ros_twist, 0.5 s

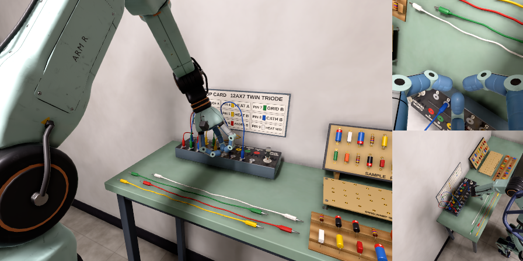R 467 3 124, 13 -42 -90, 0 91 -42, 16, tips 0 -16 132, 14 8 133, -14 8 133. Base. Camera -66 -344 428, 71 61 -34, 64 -76 -3

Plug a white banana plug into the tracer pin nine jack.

twist: {linear: {x: -0.020, y: -0.222, z: -0.084}, angular: {x: -0.09, y: 0.23, z: 0.10}}
gripper: {position: 0.016}
thumb: {thumb_x: 0.000, thumb_y: 0.000, thumb_z: 0.000}
index: {index_x: 0.000, index_y: 0.000, index_z: 0.000}
middle: {middle_x: 0.000, middle_y: 0.000, middle_z: 0.000}
cmd_vel: {linear: {x: 0.000, y: 0.000}, angular: {z: 0.000}}
